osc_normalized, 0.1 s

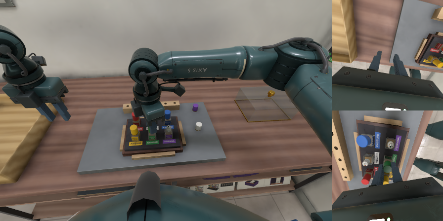R 402 9 112, 0 0 -100, -94 -33 0, 21. L 430 278 160, 1 0 -100, -6 -100 0, 34. Base. Camera 110 -8 476, 70 -7 -71, -10 -99 0

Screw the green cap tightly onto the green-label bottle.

[0.000, 0.000, 0.000, -0.003, 0.001, -0.336, 0.99, 0.000, 0.000, 0.000, 0.000, 0.000, 0.000, 0.38, 0.000, 0.000, 0.000]
